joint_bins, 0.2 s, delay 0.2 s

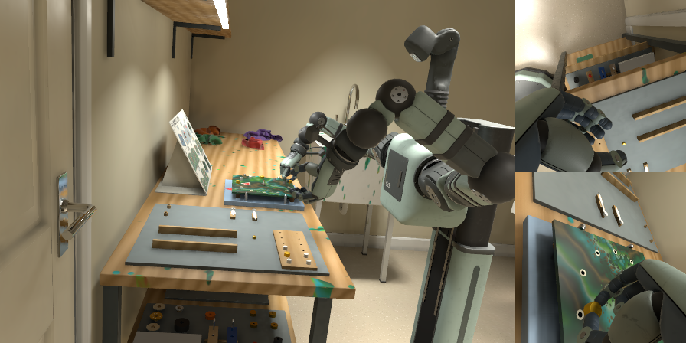R joints 148 102 54 111 81 -16 -115, 372 -404 65, 0 0 -100, 73 68 0, 5, tips 15 26 90, 15 49 92, 5 38 52, -8 36 47. L joints 145 72 68 92 84 -38 66, 473 334 268, 56 -79 -24, 14 -19 97, 25, tips 12 -21 105, 18 -58 106, 4 -58 106, -10 -58 102. Torso joints 622. Base. Camera 622 1201 500, -8 -97 -24, -99 5 9

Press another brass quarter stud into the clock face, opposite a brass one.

126 127 125 125 124 127 126 0 128 128 128 128 128 128 128 128 128 128 128 128 128 128 128 128 128 128 128 79 128 128 128 128 128 128 128 128 128 128 128 128 128 128 128 128
